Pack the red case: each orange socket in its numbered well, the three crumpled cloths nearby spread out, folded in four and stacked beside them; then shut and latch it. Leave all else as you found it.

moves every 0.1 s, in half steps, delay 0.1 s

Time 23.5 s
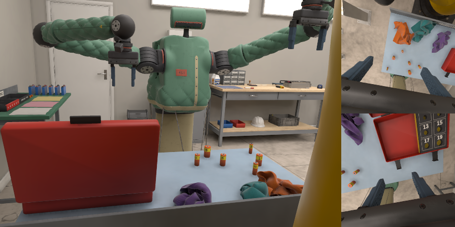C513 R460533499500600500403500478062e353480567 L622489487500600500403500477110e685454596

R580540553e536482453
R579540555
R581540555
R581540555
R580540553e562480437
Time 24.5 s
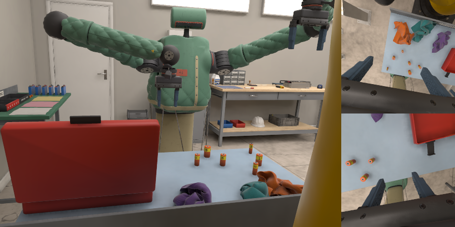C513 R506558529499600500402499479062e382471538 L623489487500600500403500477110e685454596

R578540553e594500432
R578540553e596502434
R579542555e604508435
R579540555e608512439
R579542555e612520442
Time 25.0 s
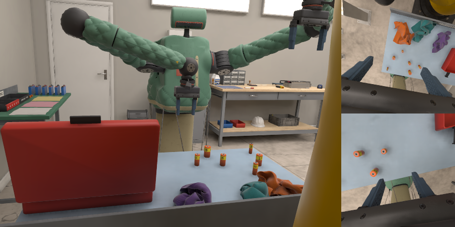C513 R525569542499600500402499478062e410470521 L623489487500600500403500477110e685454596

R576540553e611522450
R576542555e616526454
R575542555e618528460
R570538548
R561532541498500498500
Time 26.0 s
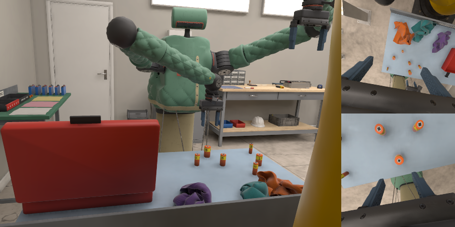C513 R553584560500600500402500479062e452479507 L623489487500600500403500477110e685453596

hold
hold
hold
R496498500
hold
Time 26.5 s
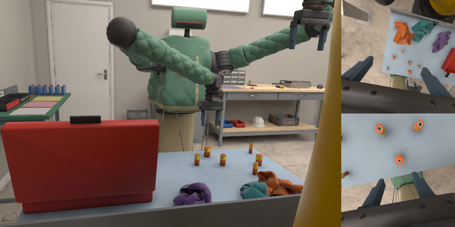C513 R553585560500600500402500478062e452479507 L623490487500600500403500477110e685454596

hold
hold
R498498502
hold
R498504500
R496514500
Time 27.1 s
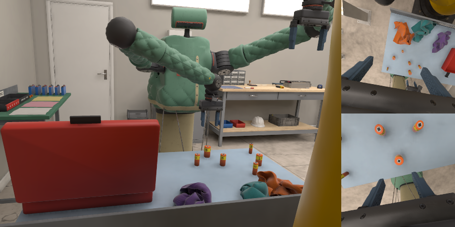C513 R553585560500600500402500478062e452479507 L623489487500600500403500477110e685454596

R494530495
R495550492e503538492
R495564488e503546490
R493568487e505554492
R493560489500500500500e499546492
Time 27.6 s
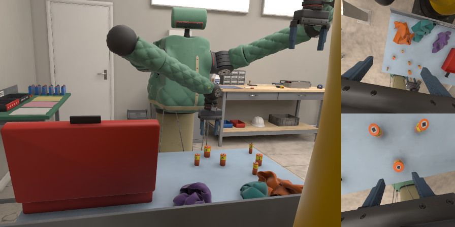C513 R552599557500600500402500478062e453489505 L623490487500600500403500477110e685454596

R495542493e502536496
R496522498e502522498
hold
hold
hold
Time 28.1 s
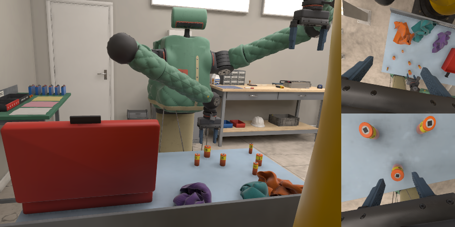C513 R552606556500600500402500478062e453493505 L623489487500600500403500477110e685453596

hold
R498502500
R498510500
R500520500
R500528502
R498530502
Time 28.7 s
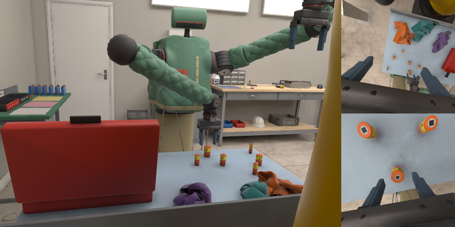C513 R552610555500600500402500479062e454496504 L623489487500600500403500477110e685453596

R498530502500502498500
R500522500e502518498
R498514502
R498504502
R498500502
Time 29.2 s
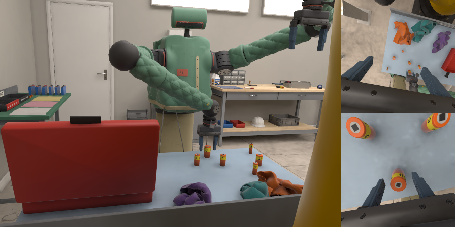C513 R552616555500600500402500479062e455500504 L623489487500600500403500477110e685453596

hold
hold
R498498502500500500460
R498498502500500500460
R498498502500500500460
R498498502500500500462
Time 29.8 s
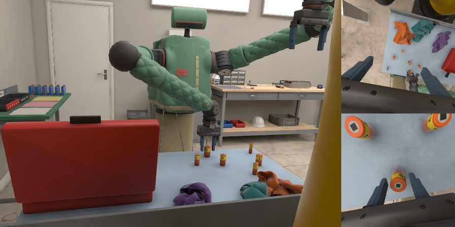C513 R552616555500600500402500479032e455500504 L623489487500600500403500477110e685453596

hold
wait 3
R496486502
R496472502
R494452499
R490436499500498500500
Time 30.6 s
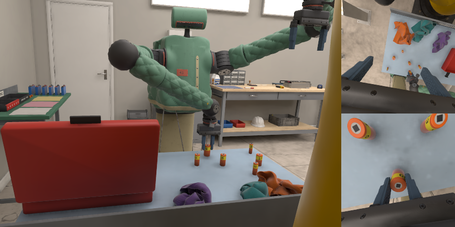C513 R552612555500600500402500479032e453497504 L623490487500600500403500477110e685453596

R482426494e469448509
R471428489e455446512
R452444480e430460516
R432462470e414476523
R417478461e399486527
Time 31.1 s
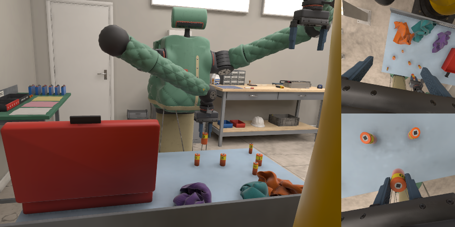C513 R542595550500600500402500478032e437484509 L623489487500600500403500477110e685454596

R409486458e389492532
R406486456e386494538
R405488458e388498544
R406488456e395498549
R406490456e393502555
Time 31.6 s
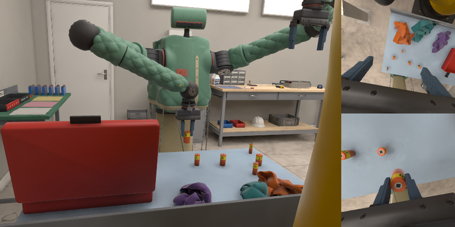C513 R519593539501600500402501478032e405481520 L623489487500600500403500477110e685454596

R406486454e396510559
R406488456e390540565
R408488456e392548569
R406492456e401556572
R408492456e415548571
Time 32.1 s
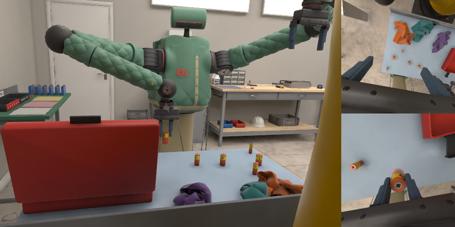C513 R491590525501600500402501478032e373490540 L622489487500600500403500477110e685454596

R406496454e428526568
R408498456
R410496456
R410498456
R408498456
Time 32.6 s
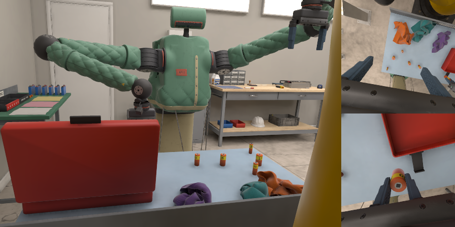C513 R467590513501600500402501478032e354497561 L622489487500600500403500477110e685454596

R408498456
R408498454
R410496456
R408496456
R408498456
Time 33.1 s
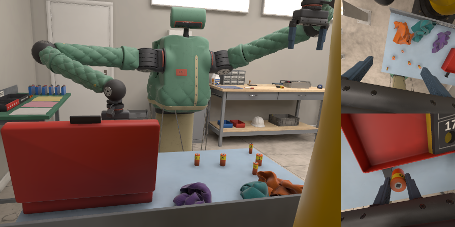C513 R439590499501600500402501479032e344503577 L622489487500600500403500477110e685454596

R410498456
R408498456
R410496456
R408496456
R413498458
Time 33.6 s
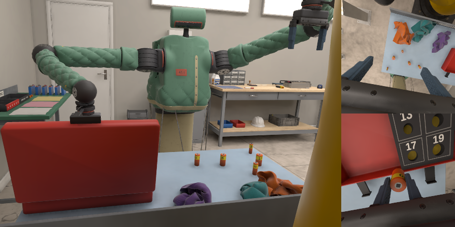C513 R414591487501600500402501478032e340506586 L622489487500600500403500477110e685454596

R415506460
R423512465
R434516470
R448518477
R465514485e510492477 Le491506485
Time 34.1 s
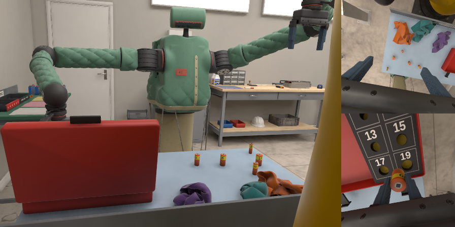C513 R395595478501600501402501478032e339507588 L622489487500600500403500477110e685454596

R481508492
R492500497
hold
hold
hold
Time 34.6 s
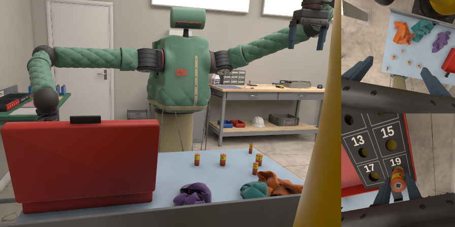C513 R391597476500600500402500479032e339507587 L622489487500600500403500477110e685454596

hold
R502494504
R504492504
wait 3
R502500502
R502504504
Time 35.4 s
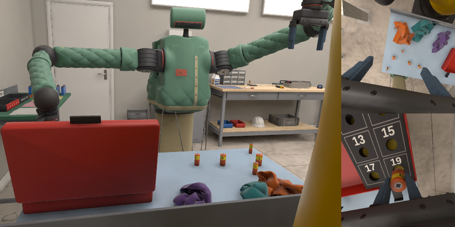C513 R391598476500600500402500479032e339507587 L622489487500600500403500477110e685454596

R502508504
R502512504
R502514504500500502500
R502516504
R502516504
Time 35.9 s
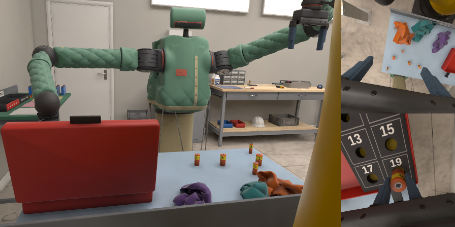C513 R391602476500600500402500479032e340507586 L622489487500600500403500477110e685454596

R500516502
R500514502
R502510502
R502506502
R502502502
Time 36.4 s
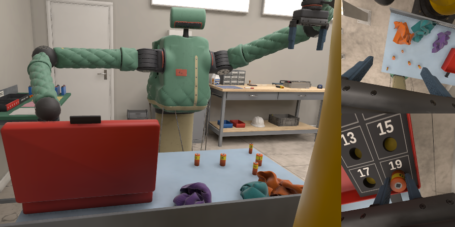C513 R391607476500600500402500479032e341507585 L622489487500600500403500477110e685454596

hold
hold
R502498504500500500520
hold
hold
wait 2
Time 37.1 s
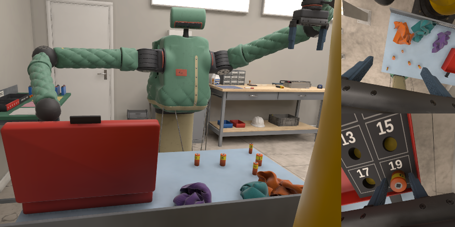C513 R391607476500600500402500479052e341508585 L622489487500600500403500477110e685454596

hold
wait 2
R502486502
R502474502
R504460504
R511450507
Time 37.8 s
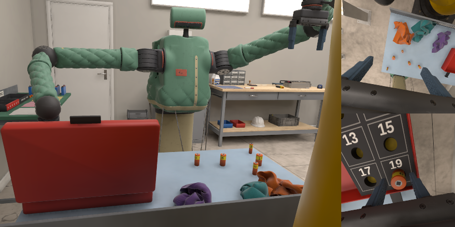C513 R392601477500600500402500479052e340507586 L622489487500600500403500477110e685454596

R527450512
R547456518498500500500
R568472526
R585486534e517490467
R593494534e518488459
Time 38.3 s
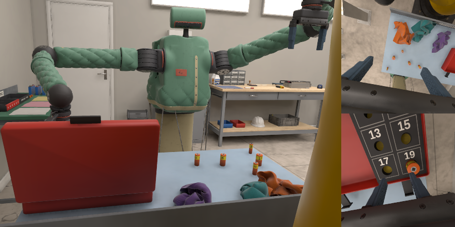C513 R406594482500600499402499479052e340506586 L622489487500600500403500477110e685454596

R597494537e522488454
R599496537e524484450
R599496537
R599496539
R599496539
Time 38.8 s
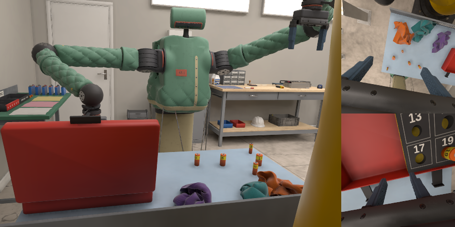C513 R432594491499600499402499479052e345503576 L622489487500600500403500477110e685454596

R597496537
R595496536e540482433
R597496537
R599496537
R599498539e557490425
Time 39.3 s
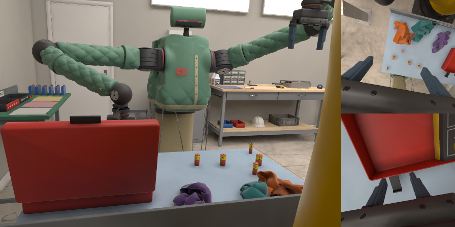C513 R458594500499600499402499479052e354500561 L622489487500600500403500477110e685453596

R599494539e559486425
R599494537e565490423
R597494537e569490424
R595496538e575492424
R597496537e579494425
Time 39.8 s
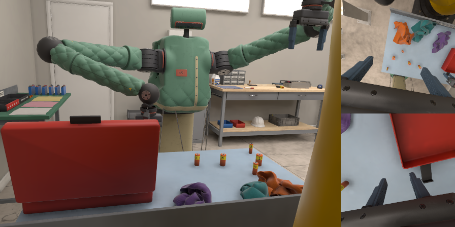C513 R485593510499600499402499479052e370497542 L622489487500600500403500477110e685454596

R597498537e585494425
R597496537e591496428
R597494537e592500432
R597498537e598502434
R595498536e596506440
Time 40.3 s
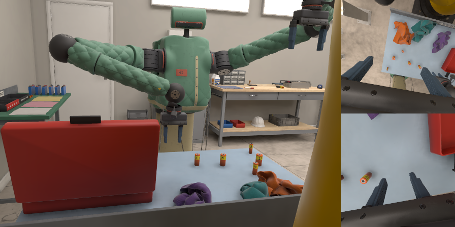C513 R514593520499600499402499479052e394495524 L623489487500600500403500477110e685454596

R593502536e599508444
R584514531e593516452
R572528526e584526459
R552540521e567536470
R539544515e556534477
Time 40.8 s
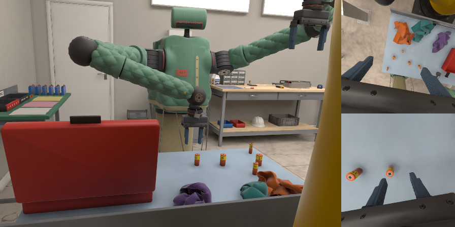C513 R534601527499600499402499479052e416499513 L623489487500600500403500477110e685454596

R525538510
R513524507
R504510504
hold
hold
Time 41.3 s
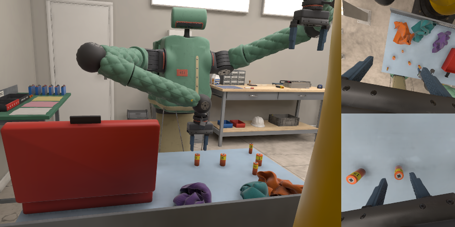C513 R537606528500600499402499479052e422503510 L623489487500600500403500477110e685454596

hold
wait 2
R496498500
R494500499
hold
R496498502
